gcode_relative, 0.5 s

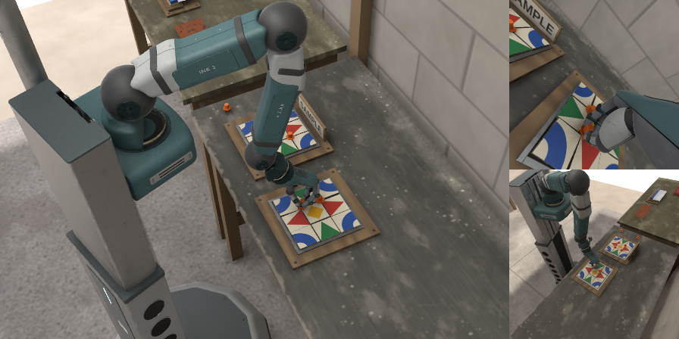R 357 -192 52, -10 -4 -99, 89 -45 -7, 2, tips 14 37 123, 25 58 127, 6 51 123. Base. Camera -341 -928 1340, 40 53 -75, 74 -67 -7

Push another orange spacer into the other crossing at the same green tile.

G91 G1 X1.5 Y2.7 Z-3.7 A0.1 B-0.1 C0.1 S0.0
